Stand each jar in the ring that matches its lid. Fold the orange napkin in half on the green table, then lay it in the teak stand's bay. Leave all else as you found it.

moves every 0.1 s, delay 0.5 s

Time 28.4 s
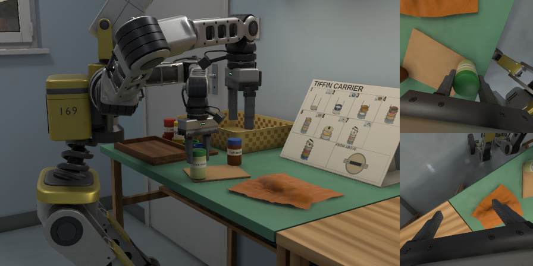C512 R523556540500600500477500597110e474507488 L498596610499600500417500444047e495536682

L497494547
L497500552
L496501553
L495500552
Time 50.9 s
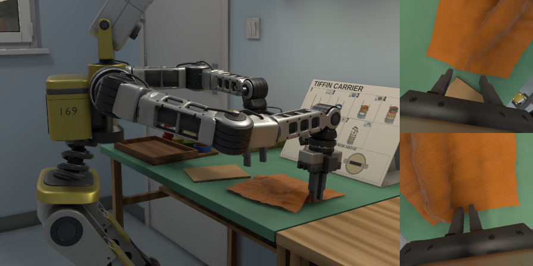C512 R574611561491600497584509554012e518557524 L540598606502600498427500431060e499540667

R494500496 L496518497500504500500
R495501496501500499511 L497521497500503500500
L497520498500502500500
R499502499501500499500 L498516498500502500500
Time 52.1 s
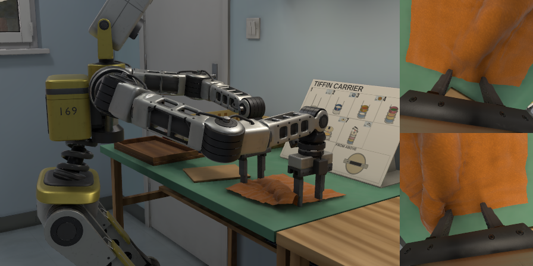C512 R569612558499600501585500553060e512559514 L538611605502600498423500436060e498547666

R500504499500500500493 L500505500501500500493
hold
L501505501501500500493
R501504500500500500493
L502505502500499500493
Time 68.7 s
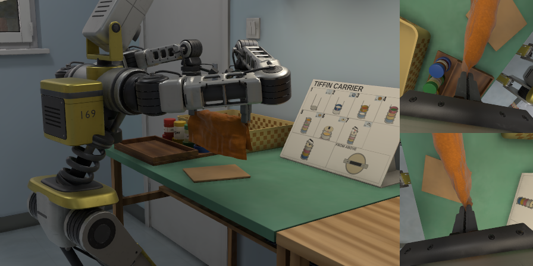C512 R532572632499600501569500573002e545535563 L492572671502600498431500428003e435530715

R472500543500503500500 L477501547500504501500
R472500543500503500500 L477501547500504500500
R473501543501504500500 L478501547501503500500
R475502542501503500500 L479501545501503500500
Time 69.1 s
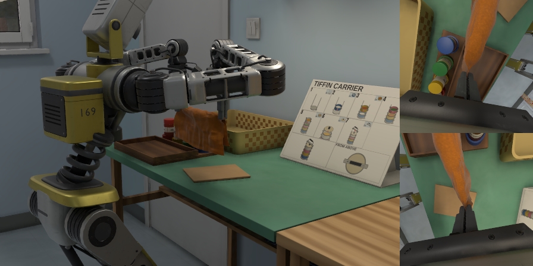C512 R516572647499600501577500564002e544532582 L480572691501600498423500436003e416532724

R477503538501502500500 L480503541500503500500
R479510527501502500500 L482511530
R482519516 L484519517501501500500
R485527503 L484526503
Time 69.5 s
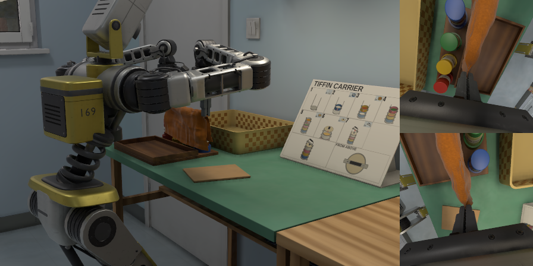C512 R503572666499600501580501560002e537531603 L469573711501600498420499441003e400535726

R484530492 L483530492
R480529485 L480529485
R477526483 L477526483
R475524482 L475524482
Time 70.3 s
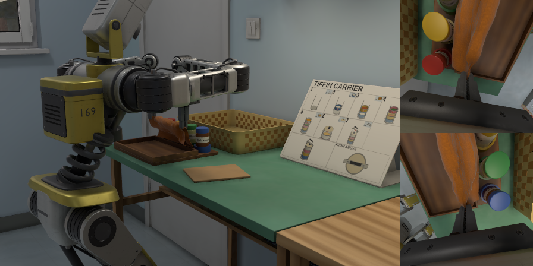C512 R484587680499600502583500556002e525537620 L452587727501600499417500444003e380541724

R484517488 L484516489
R487514490 L487514490
R491511493 L491511493
R496506496 L495506497
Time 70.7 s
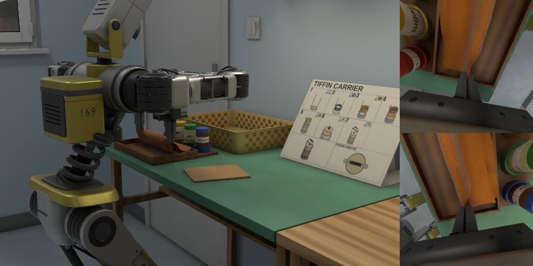C512 R473598672499600502583500556002e525542621 L441597719501600499417500444003e368543720

hold
L500500500
R500500500 L500500500500501500500
R500500500500501500500
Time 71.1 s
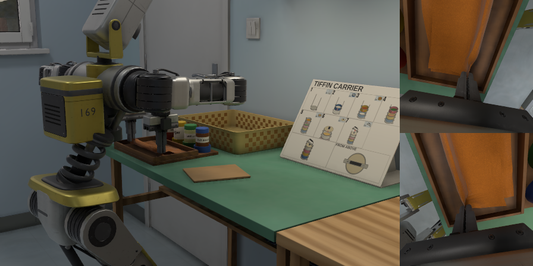C512 R466605667499600502583500556002e523546622 L434605714501600499417500444003e362544717

hold
hold
R500500500500500500532 L500500500500500500531
hold
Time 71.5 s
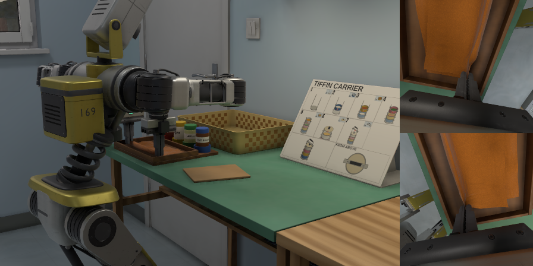C512 R464606666499600502583500556002e523547622 L433606713501600499417500444003e361544716

hold
hold
R500499500 L500499500
R500494500 L500494500
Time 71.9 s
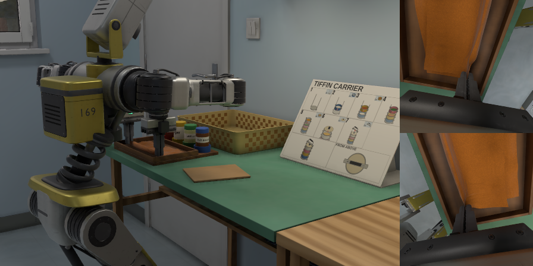C512 R464606666499600502583500556002e523547622 L433606713501600499417500444003e361544716

R500488500 L500488500
R500480500 L500480500
R500474500 L500474500
R500471500 L500471500
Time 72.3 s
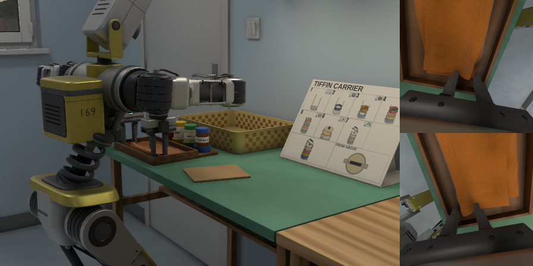C512 R464606666499600502583500556034e523547622 L433606713501600499417500444034e361544716

R500472500 L500473500
R500478500 L500478500
R500485500 L500485500
R500493500 L500493500
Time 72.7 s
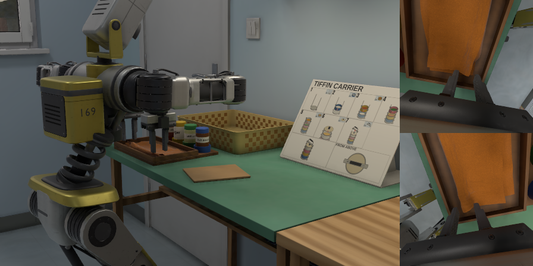C512 R464601666499600502583500556034e523544622 L433601713501600499417500444034e360543716

hold
L500500500
hold
R500501501500500500466
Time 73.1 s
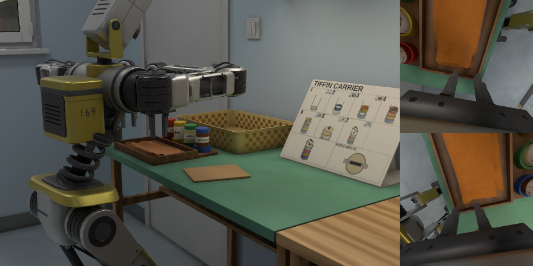C512 R464590666499600502583500556034e523538622 L433590713501600499417500445034e360541716

R504505504
R508510508
R513517513
R517522516
R516523515
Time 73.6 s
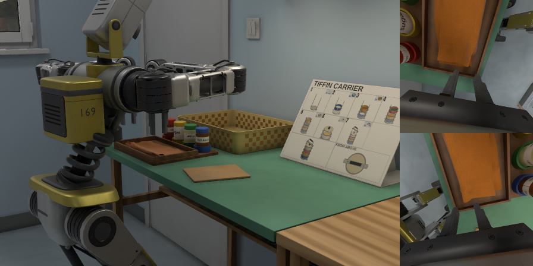C512 R464588666499600502583500556034e523537622 L433588713501600499417500444034e361541716

R513522513
R508521508
R503520504
R501519502
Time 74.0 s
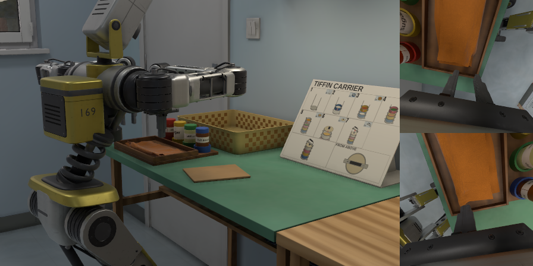C512 R468592669499600502583500556000e524540622 L433588713501600499417500445034e361541716

R501516502
R502509506
R504503511
R505502513
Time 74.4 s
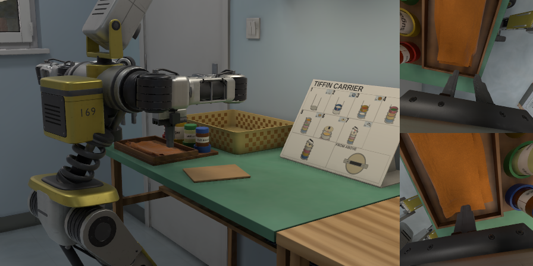C512 R473602675499600502583500556000e524545622 L433588713501600499417500445034e361541716

R505500512
R503493507
R500484501500500500534
R496473496
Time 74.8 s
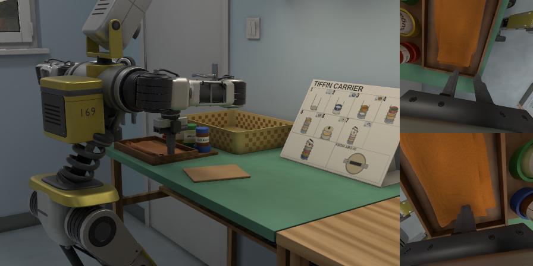C512 R474608676499600502583500556000e523548622 L433588713501600499417500445034e361541716

R494466492
R491466488
R490469486
R492476488
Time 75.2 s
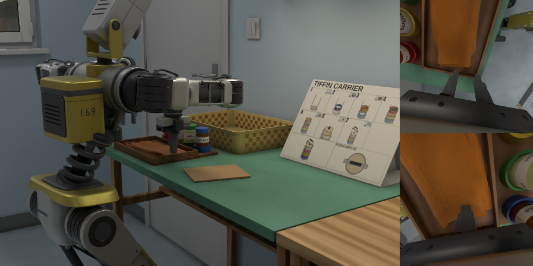C512 R476607681499600502583500556000e521547624 L433588713501600499417500444034e361541716

R494484492
R497492496
hold
R500500500
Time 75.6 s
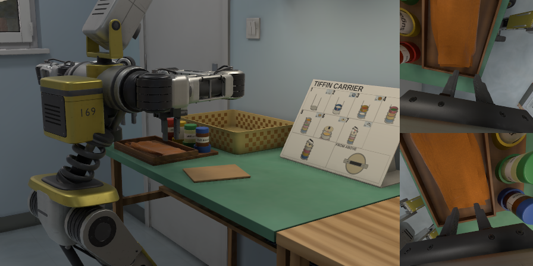C512 R473594678499600502583500556034e522540623 L433588713501600499417500445034e361541716

hold
hold
hold
hold
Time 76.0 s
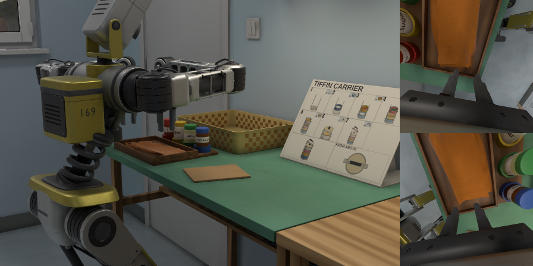C512 R470586674499600502583500556034e523536623 L433588713501600499417500444034e361541716

hold
hold
hold
hold
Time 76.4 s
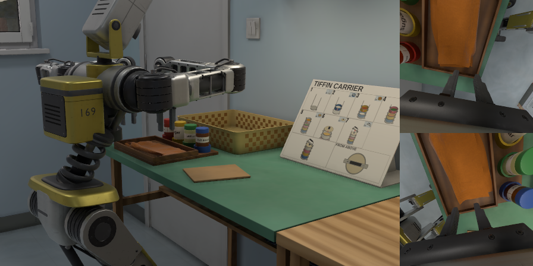C512 R470586674499600502583500556034e523536623 L433588713501600499417500445034e361541716

hold
hold
hold
hold
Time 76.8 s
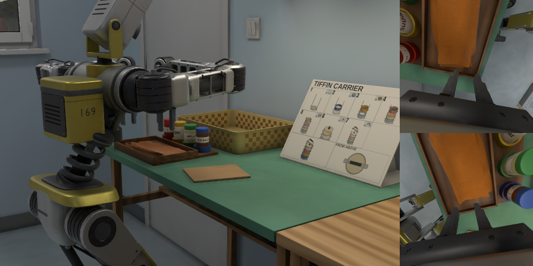C512 R470586674499600502583500556034e523536623 L433588713501600499417500445034e361541716

done
